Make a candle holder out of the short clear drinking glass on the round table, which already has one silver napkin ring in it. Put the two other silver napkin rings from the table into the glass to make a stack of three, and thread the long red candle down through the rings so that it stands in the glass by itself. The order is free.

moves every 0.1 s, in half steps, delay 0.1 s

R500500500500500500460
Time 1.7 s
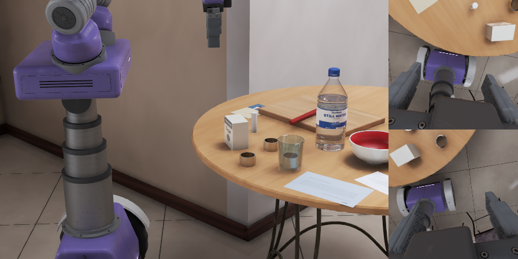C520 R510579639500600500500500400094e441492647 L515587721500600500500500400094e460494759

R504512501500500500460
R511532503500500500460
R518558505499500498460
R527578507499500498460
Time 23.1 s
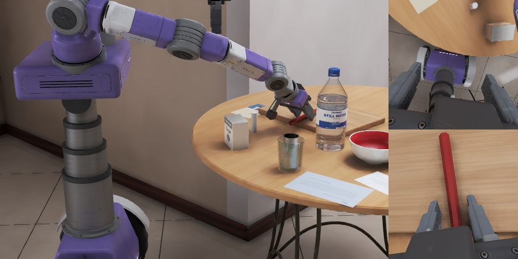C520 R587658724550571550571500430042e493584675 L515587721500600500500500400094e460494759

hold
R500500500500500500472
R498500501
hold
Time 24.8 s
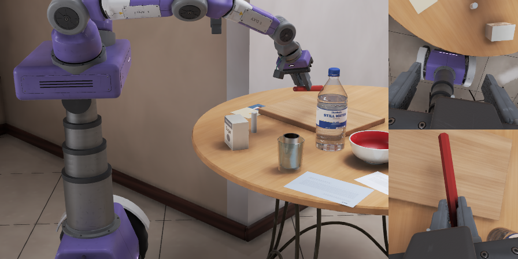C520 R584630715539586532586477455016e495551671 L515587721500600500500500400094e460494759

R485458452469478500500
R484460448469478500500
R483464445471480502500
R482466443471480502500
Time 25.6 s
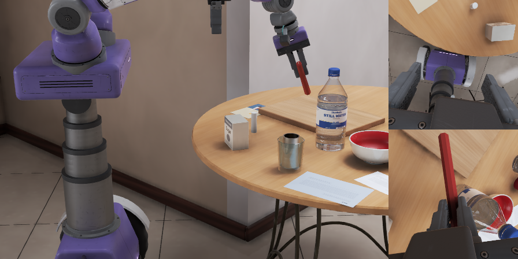C520 R576615691534594501594466499016e490532667 L515587721500600500500500400094e460494759

R481478437471480500500
R481482437469480500500e483470484
R481484437469480500500
R482484434469480500500
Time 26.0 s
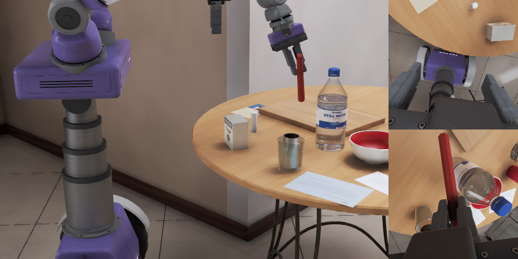C520 R572610677535592485593468521016e486525664 L515587721500600500500500400094e460494759

R482484434469478500500
R482486434471478500500
R482490434471480500500
R482490434469480500500
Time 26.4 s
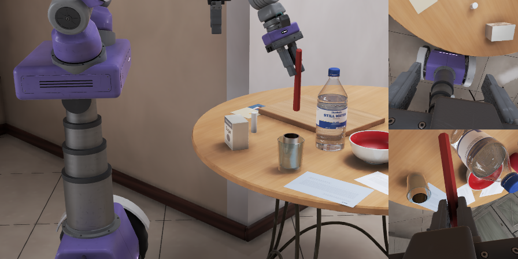C520 R568607663539587470587475542016e482519661 L515587721500600500500500400094e460494759

R481490437469480500500
R481492437469480500500
R483494436471480500500
R483494438473480499500
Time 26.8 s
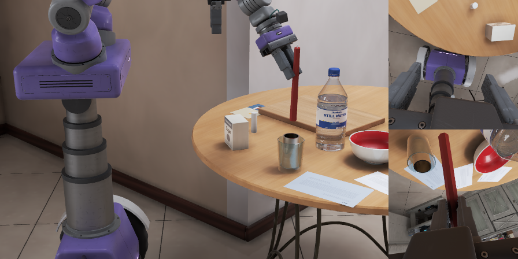C520 R564606649545578457579488560016e479514661 L515587721500600500500500400094e460494759

R485494446475482501500
R489496459480488501500
R493498473485492500500
R496498486
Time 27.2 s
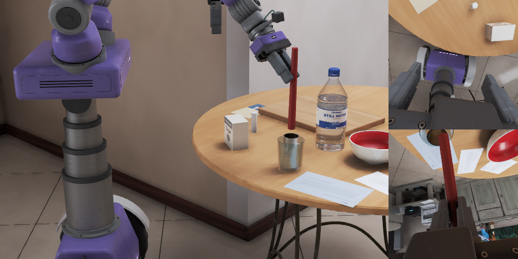C520 R561605638550571450572499570016e477512660 L515587721500600500500500400094e460494759

hold
R500500500500500500500
hold
R500504500
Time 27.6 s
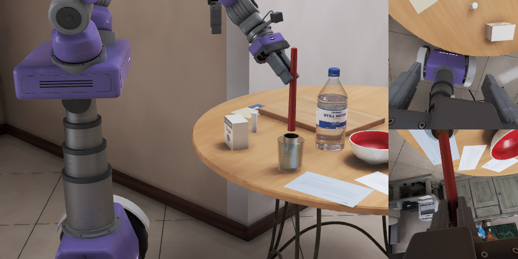C520 R561605637551570449571500571016e477512660 L515587721500600500500500400094e460494759

R500518500
R501536498
R502554499
R500566500
